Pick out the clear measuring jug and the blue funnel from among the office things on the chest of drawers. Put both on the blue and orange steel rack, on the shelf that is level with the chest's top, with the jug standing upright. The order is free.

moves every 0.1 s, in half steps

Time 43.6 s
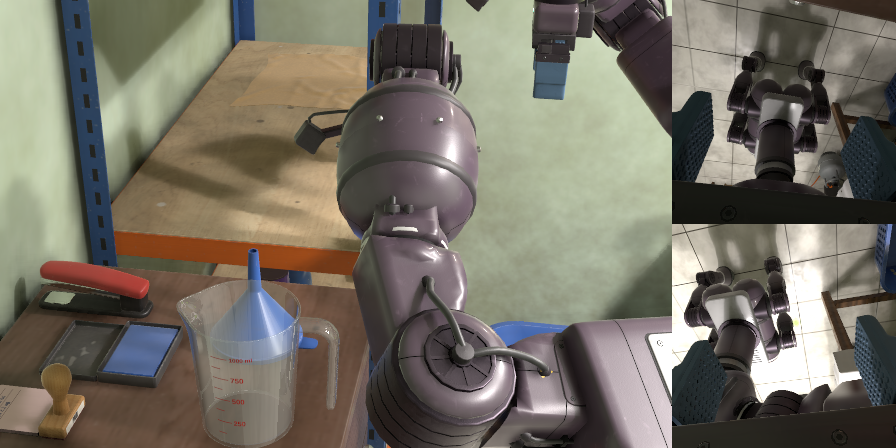C529 R570626578500600500517500598094e610622642 L519637495500600500517500598094e520629418

hold
R498502501 L500496500
Re509492501 L502488499e506492500
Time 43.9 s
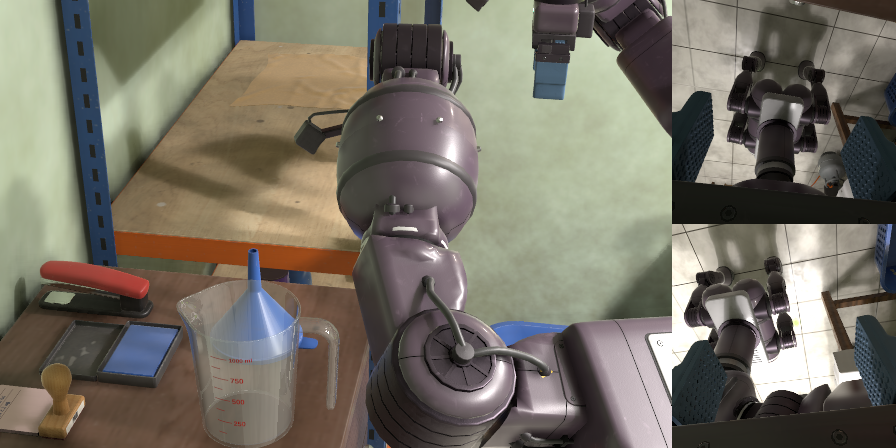C529 R570626578500600500517500599094e610622642 L519637495500600500517500598094e520629418

Re517484500 L504480499501500502500e513482500
R502502499e523478498 L506472500e519472499
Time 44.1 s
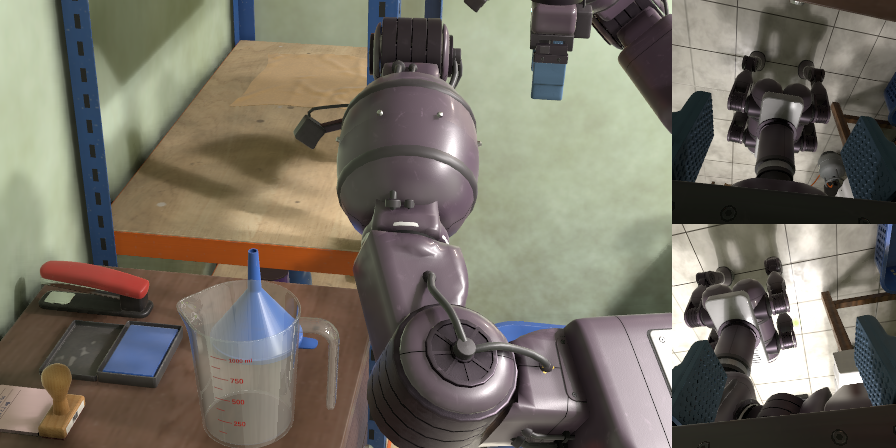C529 R570626578500600500517500599094e611620642 L519635495499600500517500598094e521627418

Re525476499 L506470500e523468500
Re527472499 L500466500e526464501
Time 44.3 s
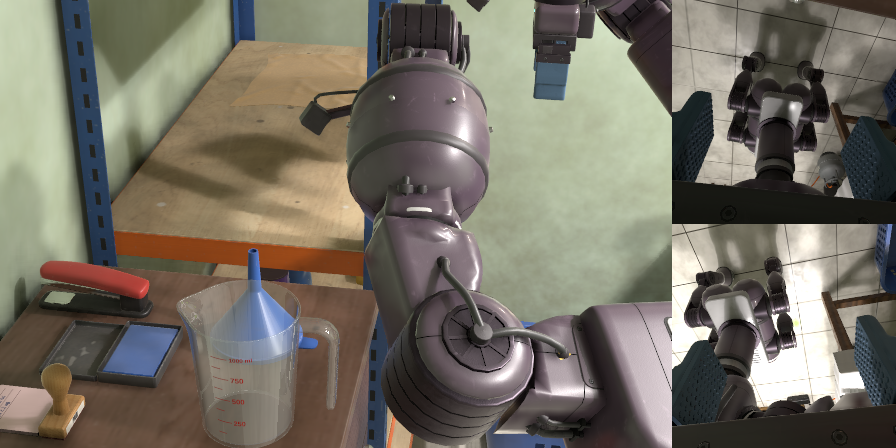C529 R570626578500600501517499598094e614618642 L520631495498600500517500598094e523623418

Re529470498 L500464500500500500500e530460500
Re528468496 L502458499e532456499
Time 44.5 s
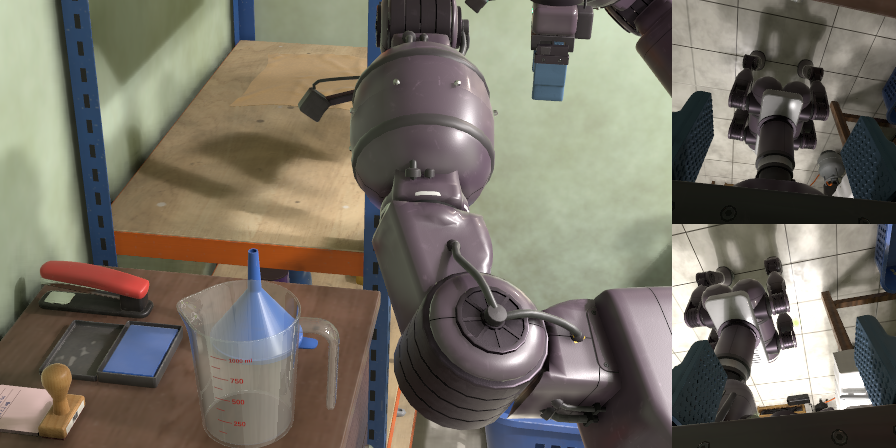C529 R570626578500600500517499598094e617615642 L520627495499600500517500598094e526619418

Re526468497 L502456499e534452500
Re525470497 L500458500e534452500
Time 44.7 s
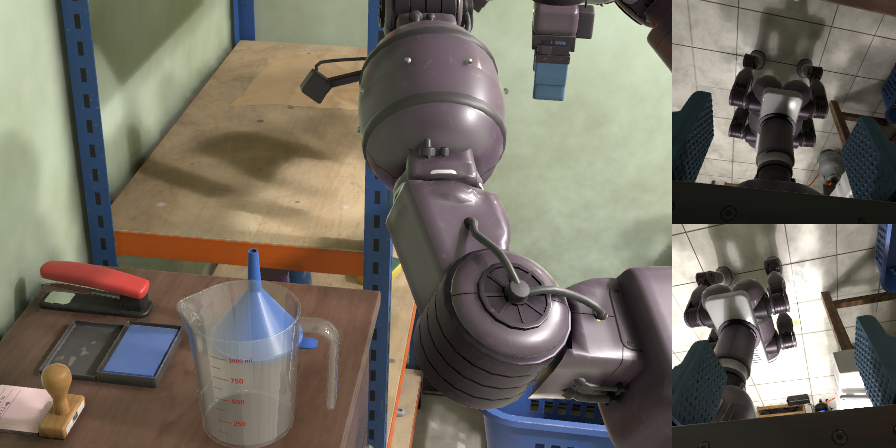C529 R570626578500600500517500598094e619612641 L520622495498600500517500598094e530614418

R500502500e524470496 L497460499e532452501
Re522470496 L497462499e530454502
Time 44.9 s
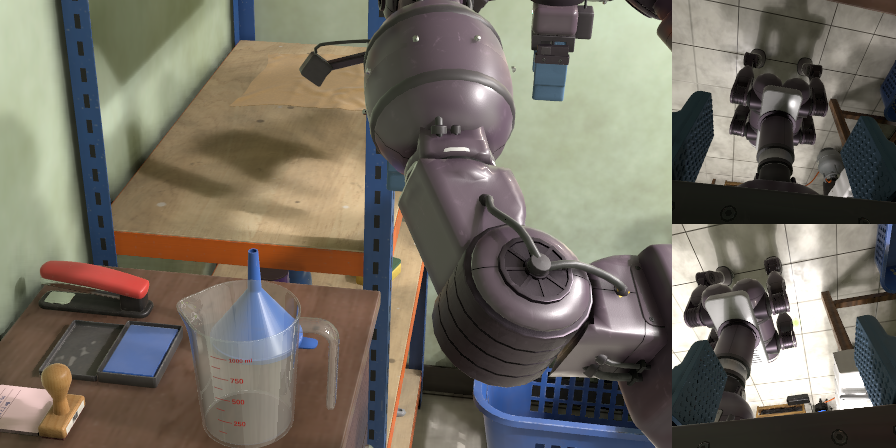C529 R570626578500600500517500598094e622609641 L520618495498600500517500598094e533609418

Re520472497 L498466501e529456502
R500500500e516474496 L496468501e524458502
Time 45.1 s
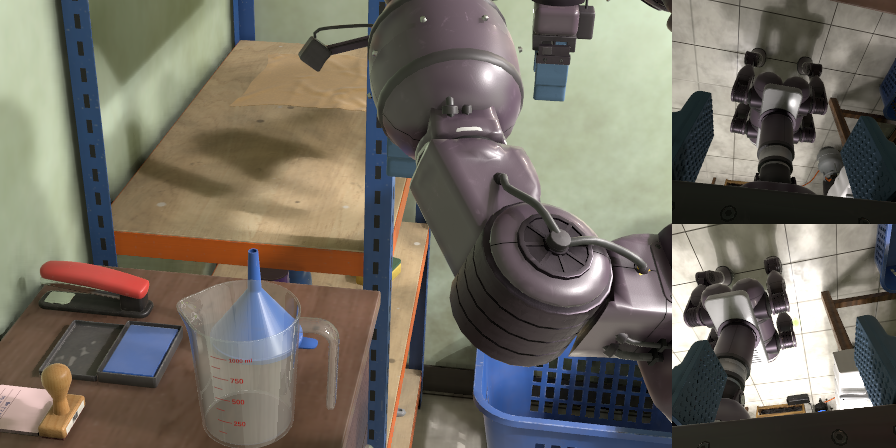C529 R570626578500600500517500598094e624606641 L520614495499600500517500598094e536605418

Re514478497 L496474501e520464503
Re510484498 L496478499e516472503
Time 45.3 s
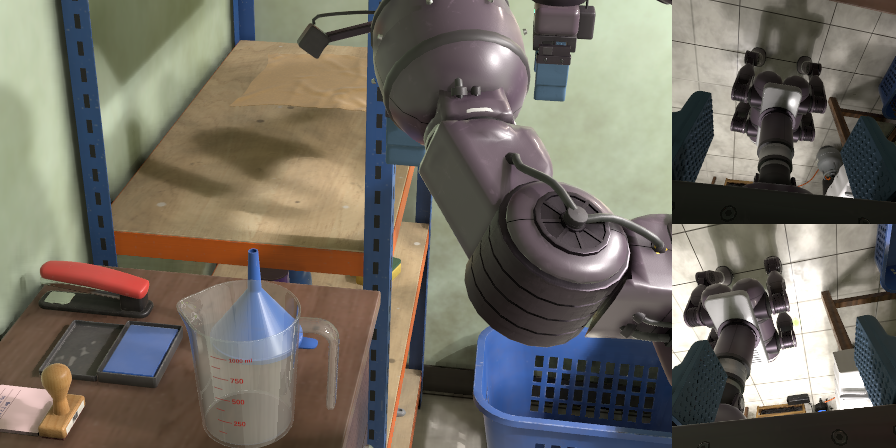C529 R571626578500600500517499598094e625603640 L520612495499600500517500598094e538601418

R500498500 L496484499499500498500e511478502
R502496499 L498490501e507486502
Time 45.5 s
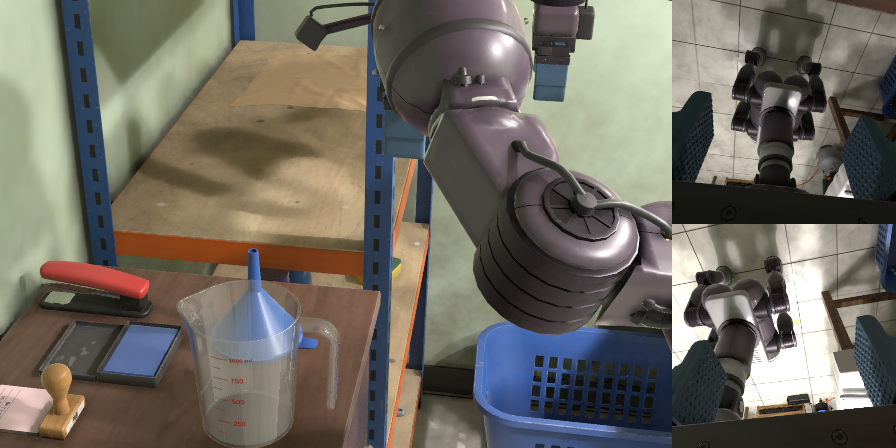C529 R571626578500600500517500598094e626602640 L519610495499600500517500598094e540599419

R500496500 L498498501
hold
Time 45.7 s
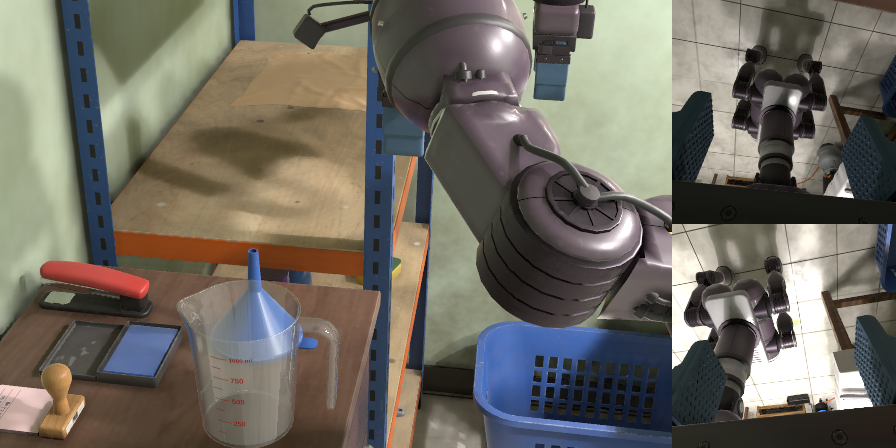C529 R570626578500600500517500598094e626601640 L519610495500600500517500598094e540598419

hold
L500496500
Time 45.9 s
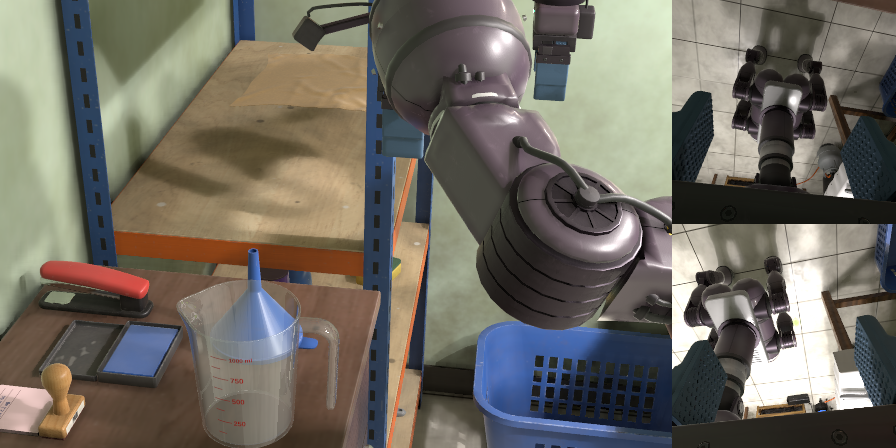C529 R570626578500600500517500598094e626602640 L519610495500600500517500598094e540598419

hold
R499500498
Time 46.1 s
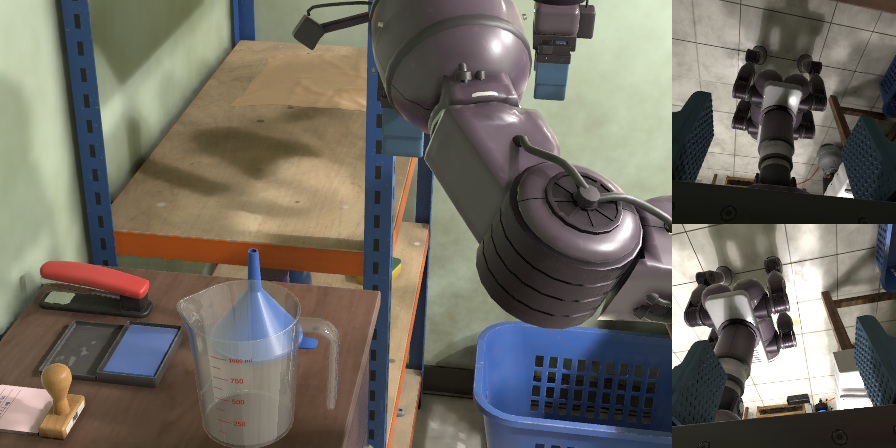C529 R570626578500600500517500598094e626602640 L519610495499600500517500598094e540598419

R490504491499500503500 L498498488e505488485
R479510482499498504500 L497498474e511476466
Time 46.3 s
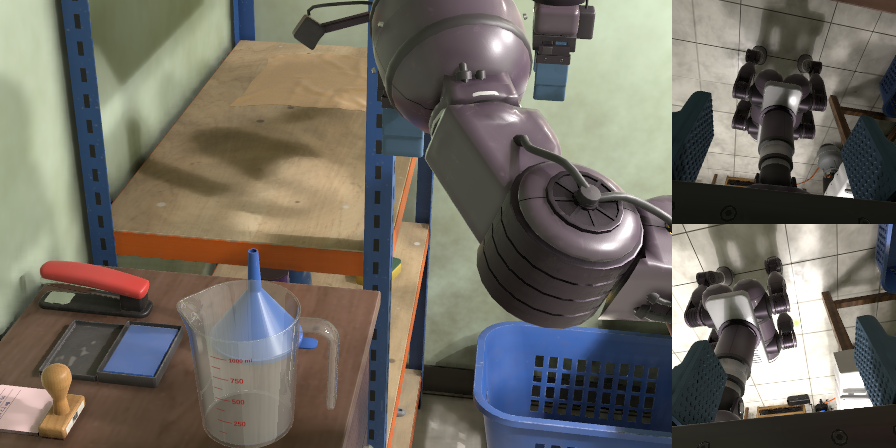C529 R570626577500600500517500598094e625602640 L519610495500600500517500598094e540597418

R459518468501496508500 L492498448e520462444
R443528455502496512496 L487500430e528460426
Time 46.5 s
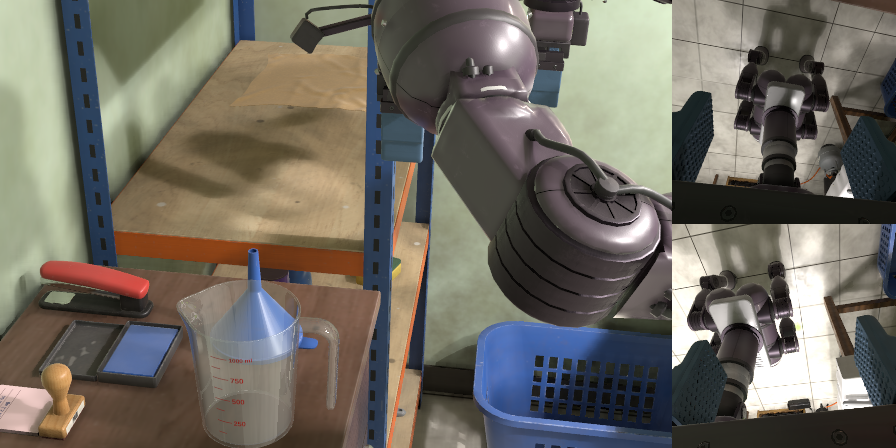C529 R566628575497600500516500599094e621604639 L518610490499600500517500598094e542594413

R426534442501496515500 L482498409e540452411
R417540435502494516495 L481498396e549452406
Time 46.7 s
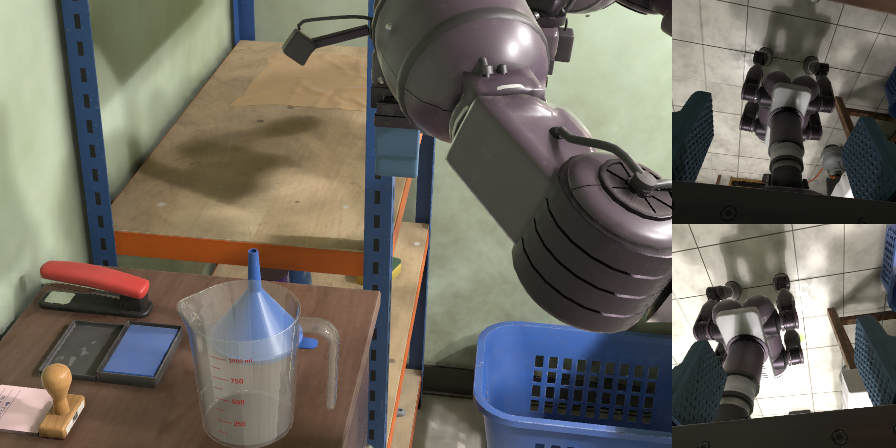C529 R559632569493600501515500599094e612608636 L516610482500600500518500598094e546589404

R410540433502494518500 L482496387e549468408
R409542431503494520500 L482498385e544492416
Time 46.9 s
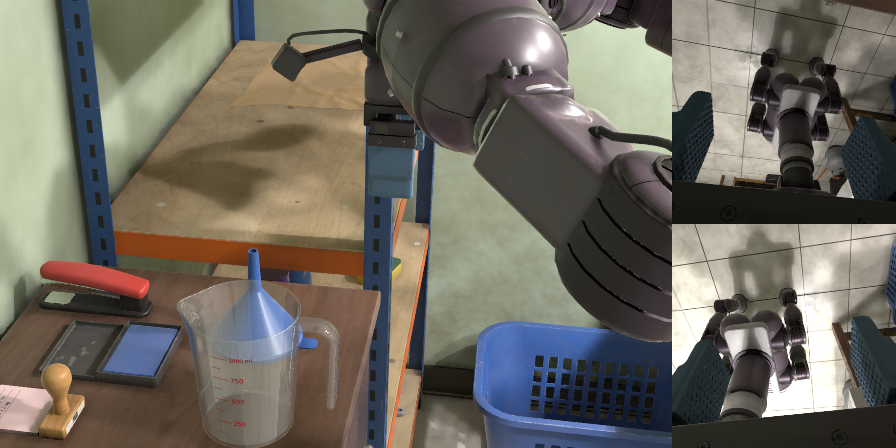C529 R550636562487599502512500599089e603612631 L515610470499600500518500598094e551585395

R407542432501494519500 L480500386e540506424
R408542433501492519496 L481500388e544508427
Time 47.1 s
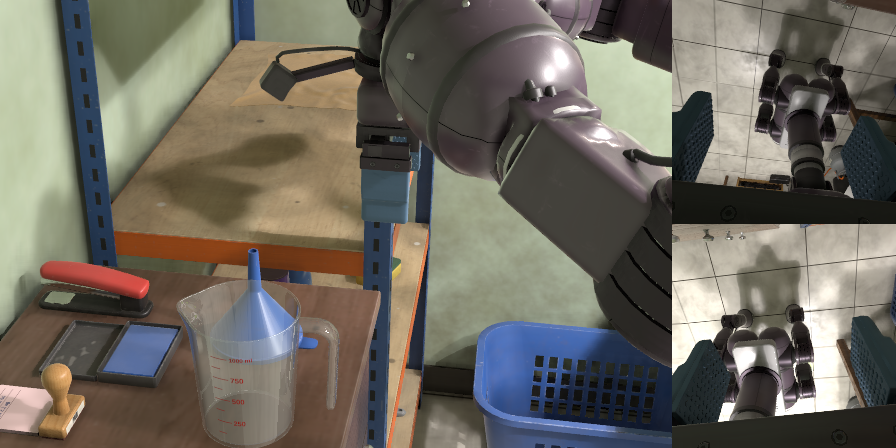C529 R540640555481598502510500599089e594616625 L512610459500600500518500598094e555586387

R408540435501492519500 L482500387500500500500e546504432
R408542435502492518500 L483498389
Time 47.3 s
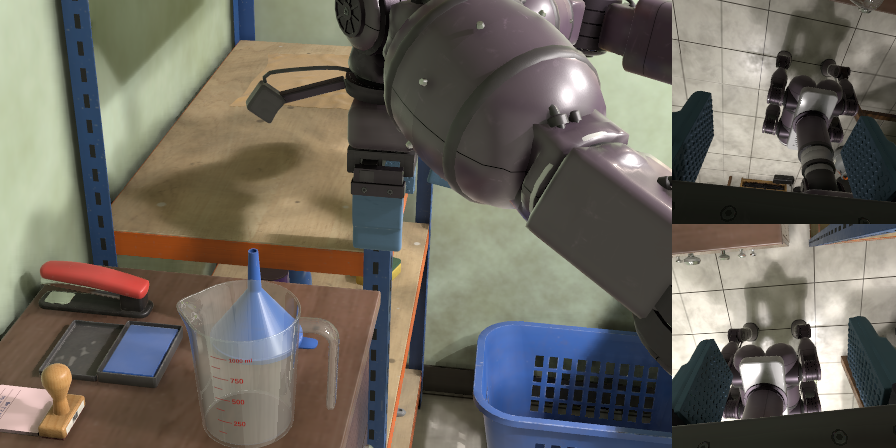C529 R531644549475597502507500600085e588619620 L511610447500600500518500598094e560586379

R406542434502494518500 L482500398
R404542435501494519497 L483500413
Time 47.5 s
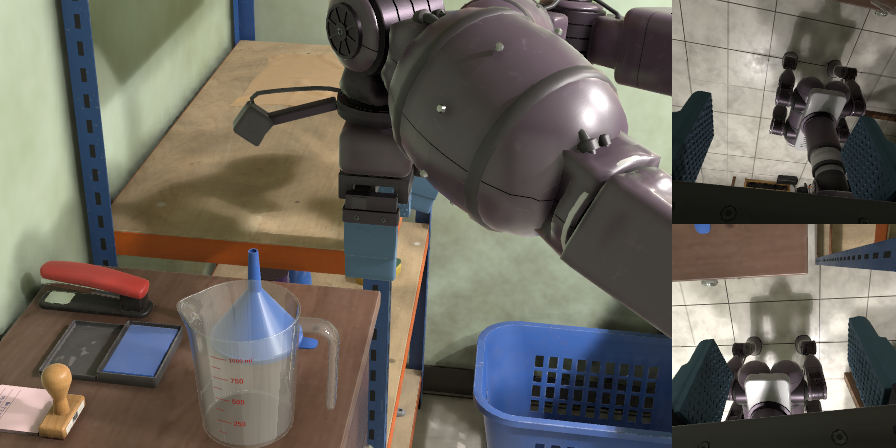C529 R521649542469595502505500600085e581622613 L509610436500600500518500598094e564587374

R407540436501494519500 L489500436
R408540440500492517500 L495498457
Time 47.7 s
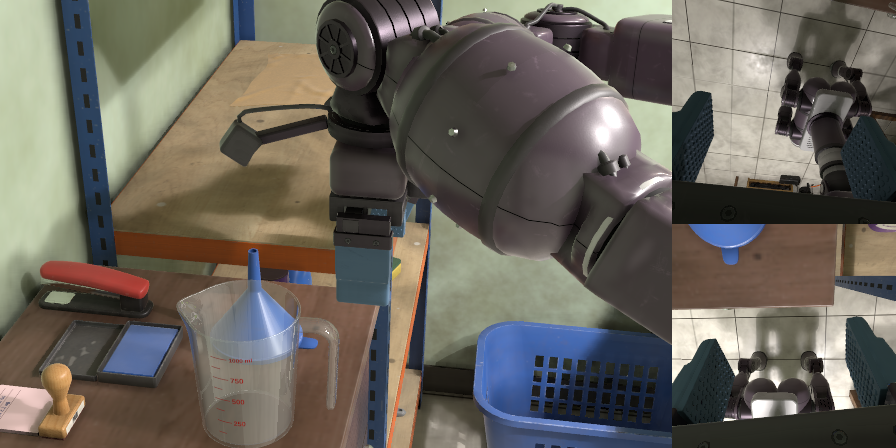C529 R512653535463593501503500600082e576625606 L508610429500600500518500598094e567588371

R414538444500492517500 L496500478
R423534451499494515500
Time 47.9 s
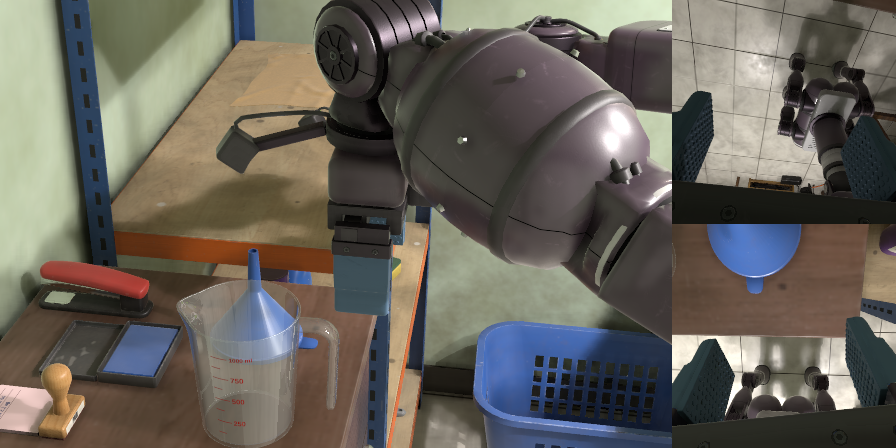C529 R505656531460591501501500600082e572627599 L507609427500600500518500598094e568588370

R442524464500496511500
R462516478499498509497
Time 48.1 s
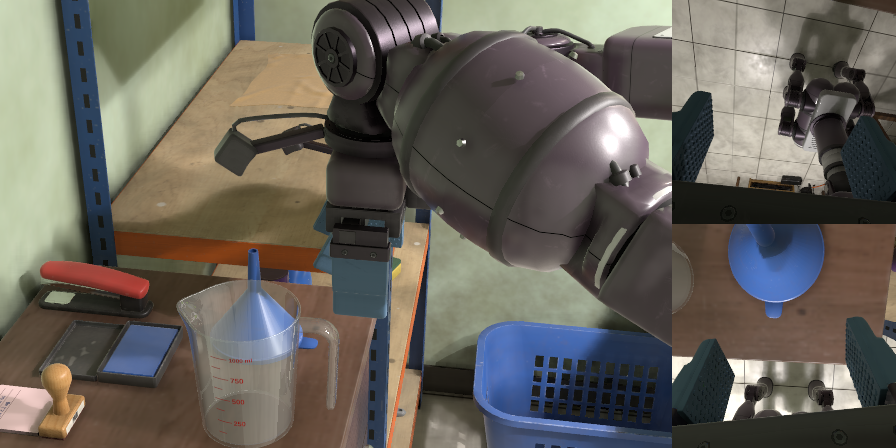C529 R496659525455589500499500600082e569628594 L507610426500600500518500598094e568588369

R480508490
hold
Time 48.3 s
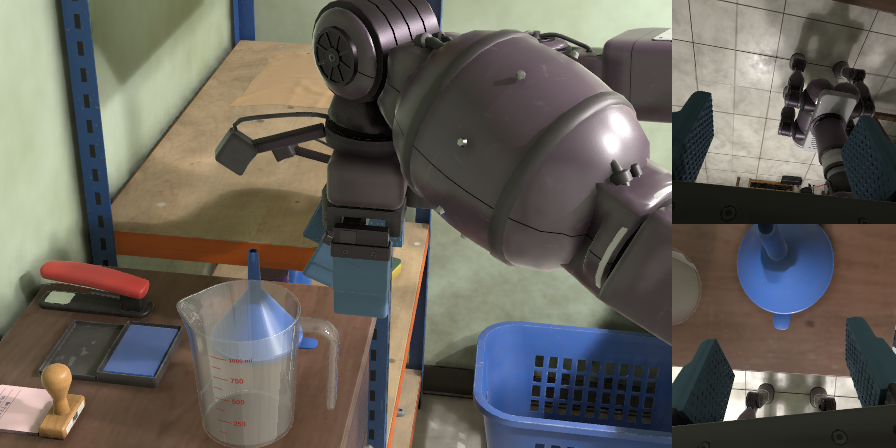C529 R494661524453588499498500600080e568629593 L507610426500600500517500598094e568588369

hold
hold
hold
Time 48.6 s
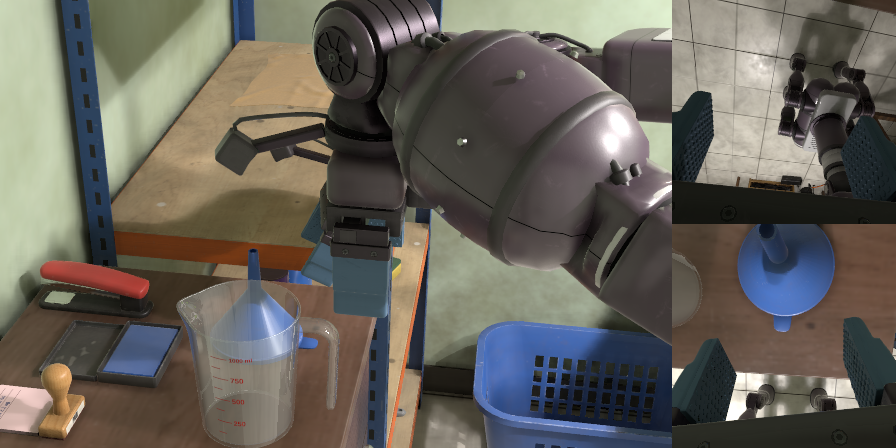C529 R494660524453588499498500600079e568629592 L507610426500600500517500598094e568588370

hold
R487504500499500504500
R470506500500500511490
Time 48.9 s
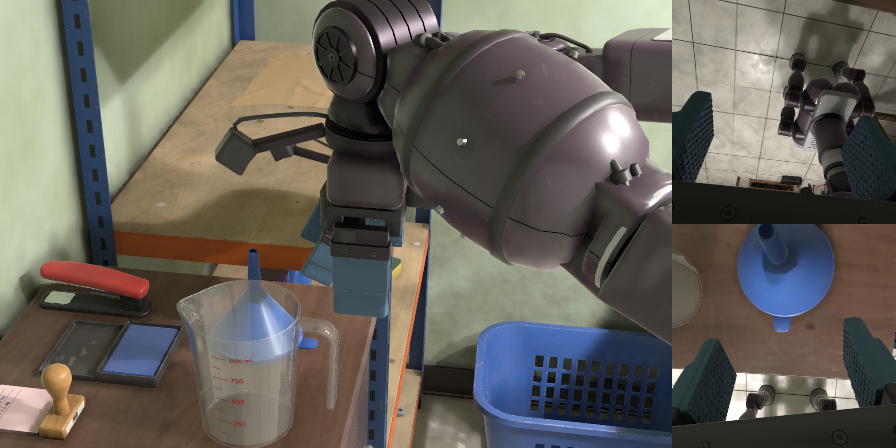C529 R493661524452588499498500600079e568629592 L507610426500600500517500598094e568588370

R447512500500500517500
R430514502500500523482
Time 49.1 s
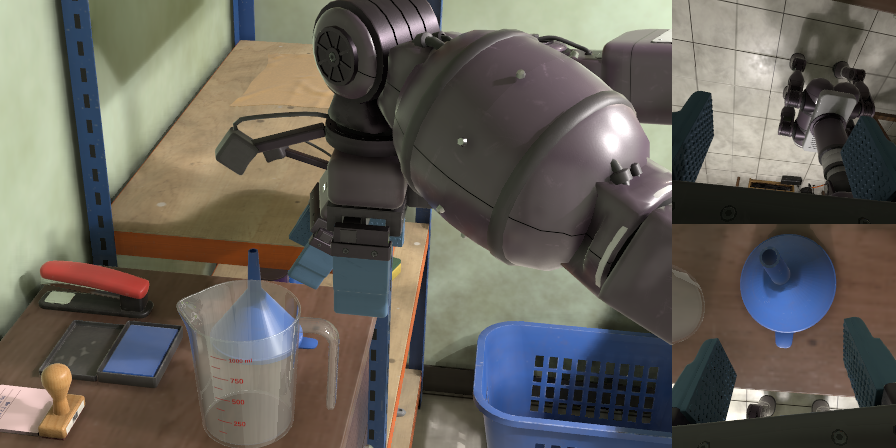C529 R488662524447585499498500600079e567630591 L507610426500600500517500598094e568588370

R426516501500500523500
R432516499501500519488
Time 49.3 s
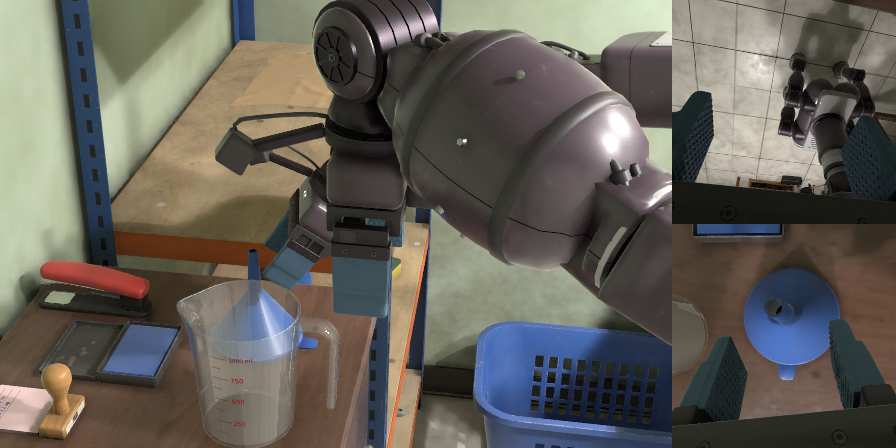C529 R480663524440580499498500600061e566631588 L507610426500600500517500598094e568588370

R446512498500500513500
R461510499
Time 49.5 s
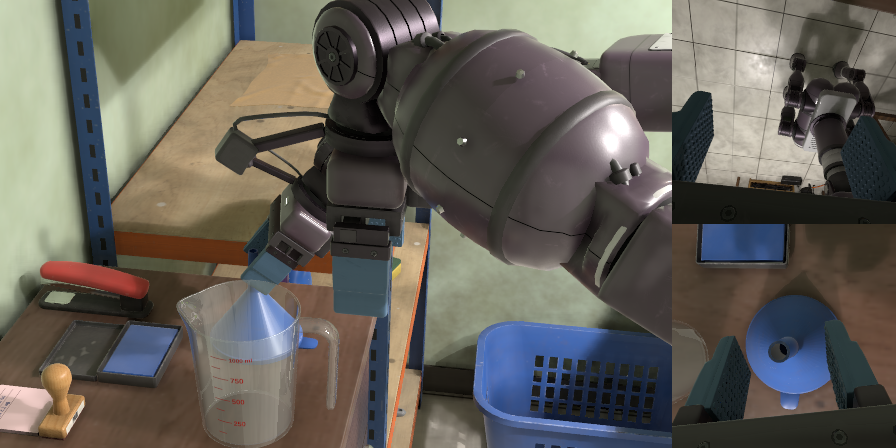C529 R474665524437577499498500600056e565632585 L507610426500600500518500598094e568588370

R479506501499498504500
hold
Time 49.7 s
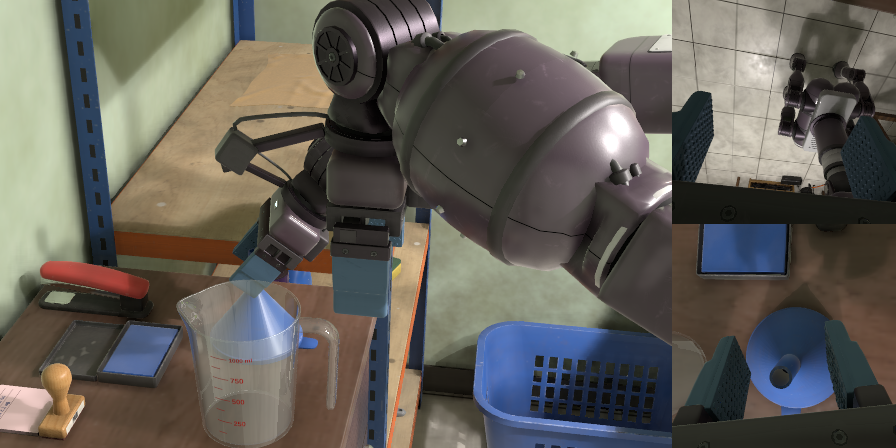C529 R472665524436577499498500600056e565632584 L507610426500600500518500598094e568588370

R500500500
hold
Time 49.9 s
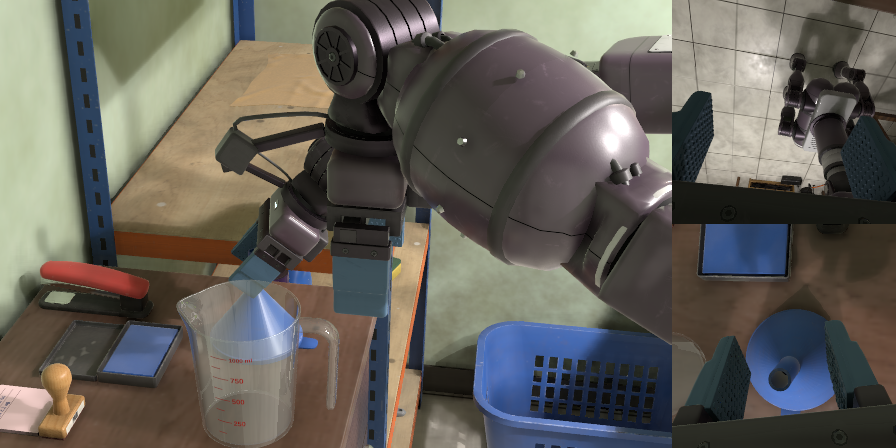C529 R472665524435576498498500600056e565633584 L507610426500600500518500598094e568588370

R500500500500500500460
R500500500500500500460
R500500500500502500460
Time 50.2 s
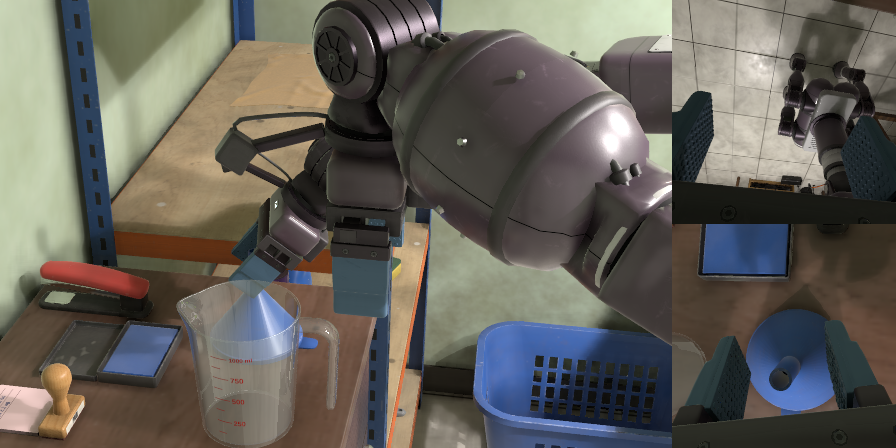C529 R472665524435576498497500600056e565633584 L507610426500600500517500598094e568588370

hold
R500500500500500500500
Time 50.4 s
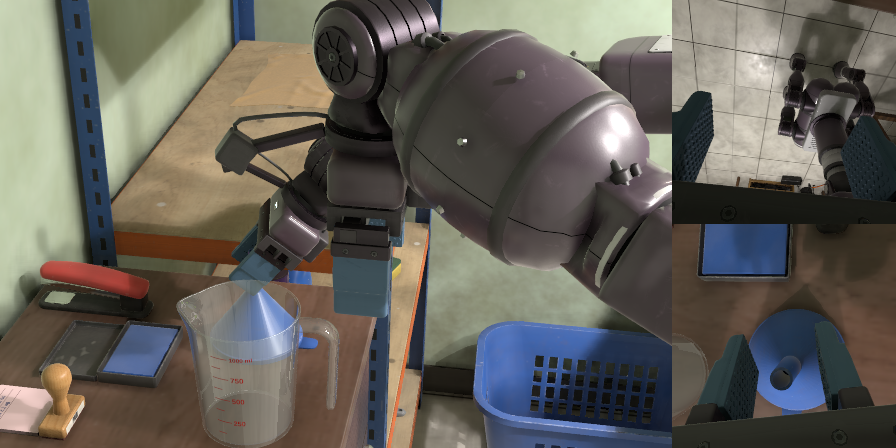C529 R472665524435576499498500600037e565633584 L507610426500600500517500598094e568588370

R500500500500498500460e502506499
R500500500500500500470e501506497
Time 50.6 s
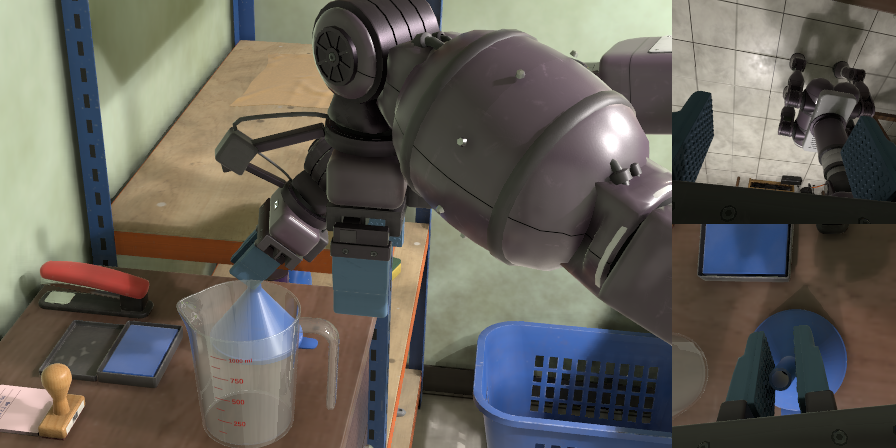C529 R472665524435576498498500600017e565633584 L507610426500600500517500598094e568588369

R500500500e501504497
hold
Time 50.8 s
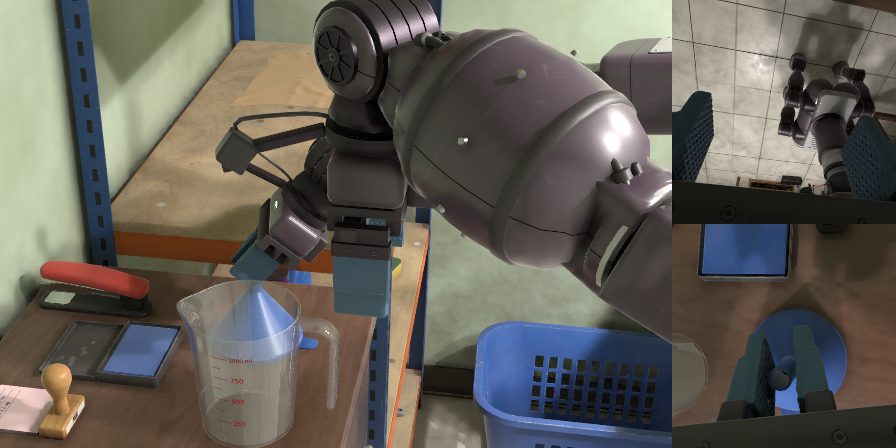C529 R472665524435576499498500600017e565633584 L507610426500600500517500598094e568588370

hold
R500498500
R500492500
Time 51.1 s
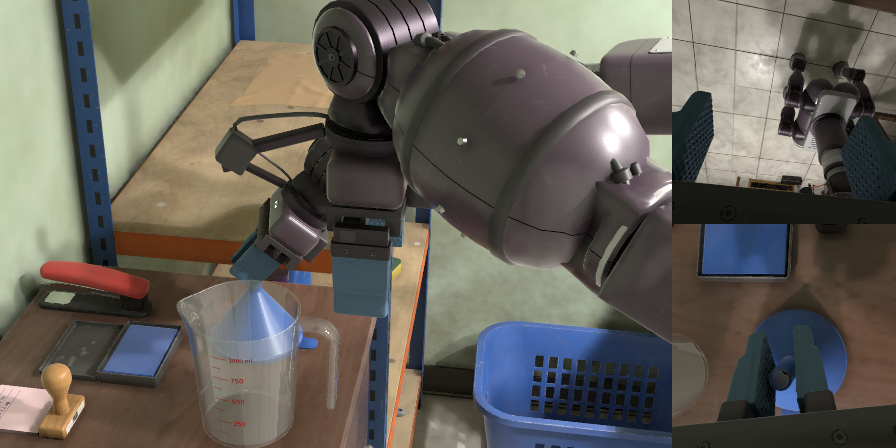C529 R472665524435576499498500600017e565633584 L507610426500600500517500598094e568588370

R500482500
R500470500
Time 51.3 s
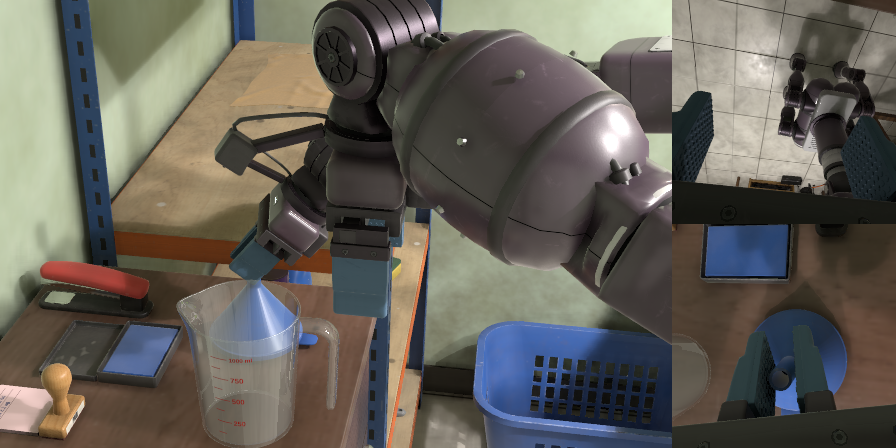C529 R472663524435576499498500600017e565632584 L507610426500600500518500598094e568588370

R500462500
R500464500
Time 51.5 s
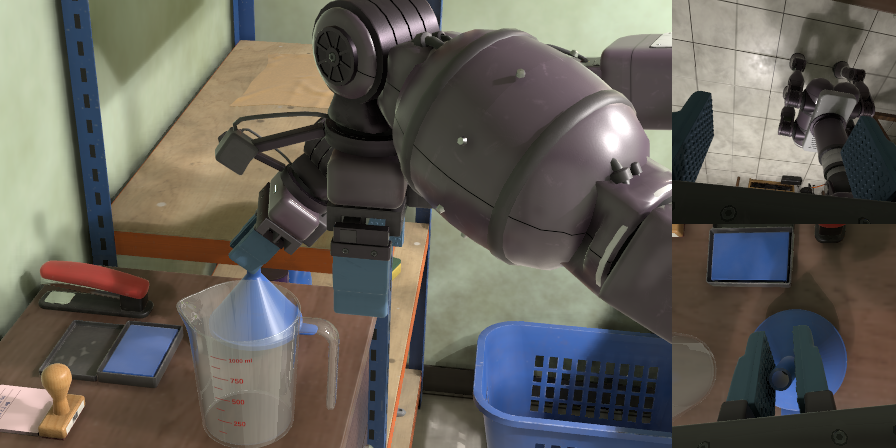C529 R472659524435576499498500600017e565630584 L507610426500600500518500598094e568588370

R500474500
R500488500
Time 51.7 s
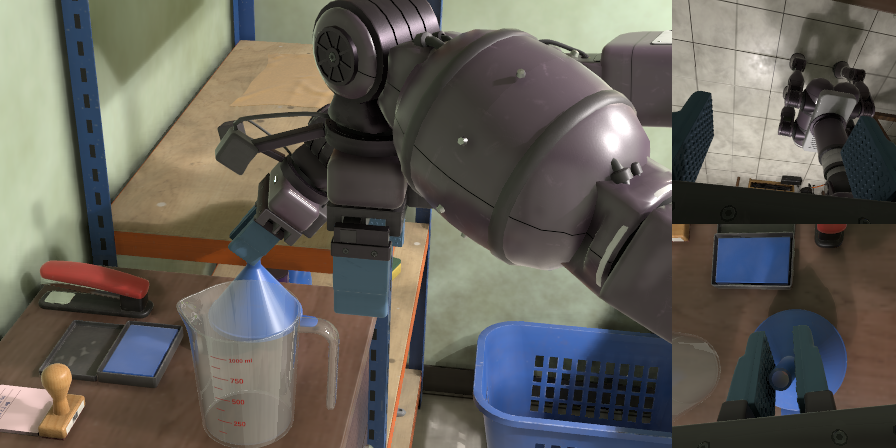C529 R472657524435576499498500600017e564629584 L507610426500600500517500598094e568588370

hold
hold
R512498504500504500500
